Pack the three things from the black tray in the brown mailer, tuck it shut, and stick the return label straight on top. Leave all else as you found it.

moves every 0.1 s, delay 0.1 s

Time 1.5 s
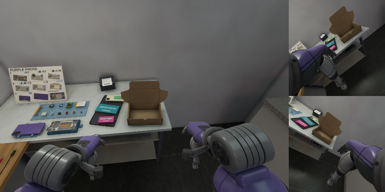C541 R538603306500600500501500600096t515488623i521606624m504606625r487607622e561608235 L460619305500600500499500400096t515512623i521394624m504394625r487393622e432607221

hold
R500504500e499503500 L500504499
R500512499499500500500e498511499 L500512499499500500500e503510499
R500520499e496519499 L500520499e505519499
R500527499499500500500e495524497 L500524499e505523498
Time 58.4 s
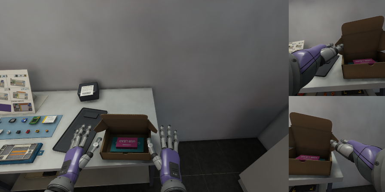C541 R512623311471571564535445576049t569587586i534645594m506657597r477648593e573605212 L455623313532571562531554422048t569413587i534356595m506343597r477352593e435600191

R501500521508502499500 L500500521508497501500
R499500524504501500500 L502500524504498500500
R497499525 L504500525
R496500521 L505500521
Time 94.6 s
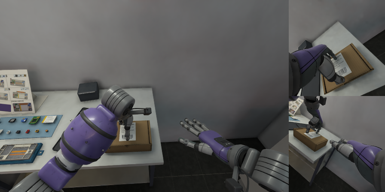C541 R544611306478596516475478594049t569588587i534646593m506657598r477648593e619566226 L484617333498598480507480402045t515495624i515413626m507457574r490460566e439593268

hold
hold
L499499498
L498491498e497495505
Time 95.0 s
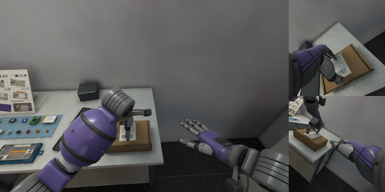C541 R544611306478596516475478594049t569588587i534646593m506657598r477648593e619566226 L484617333498598481507481402045t515495624i515412625m507457574r490460566e439593268

L491478497502500500500
L482470495507500500500
L470469492512500501500
L460474489515500501500
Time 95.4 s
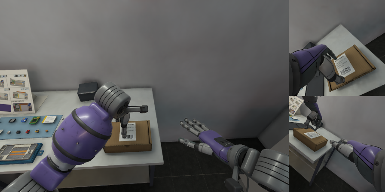C541 R544611306478596516475478594049t569588587i534646593m506657598r477648593e619566226 L479607332498599487507487401046t515495624i515412626m507457574r490460566e432592267

L455476488517500501500
L458478489517500501500
L468483492514500501500
L479490495509500501500
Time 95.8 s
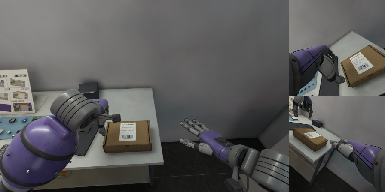C541 R544611306478596516475478594049t569588587i534646593m506657598r477648593e619566226 L461597328496599512507512401046t515495624i515412626m507457574r490460566e415592254

L489495497
L497499499501500500500
L500500500
hold
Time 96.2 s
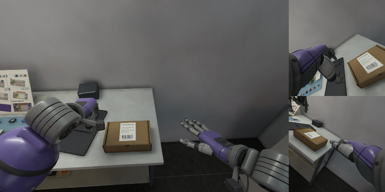C541 R544611306478596516475478594049t569588587i534646593m506657598r477648593e619566226 L457595327496598518507518402046t515495624i515412626m507457574r490460566e412591252

hold
hold
hold
hold
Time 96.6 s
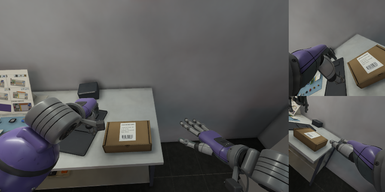C541 R544611306478596516475478594049t569588587i534646593m506657598r477648593e619566226 L457595327496598517507518402046t515495624i515412626m507457574r490460566e412591252

hold
hold
hold
hold
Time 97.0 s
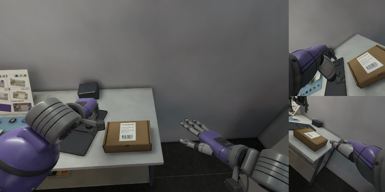C541 R544611306478596516475478594049t569588587i534646593m506657598r477648593e619566226 L457595327496598517507518402046t515495624i515412626m507457574r490460566e412591252

done
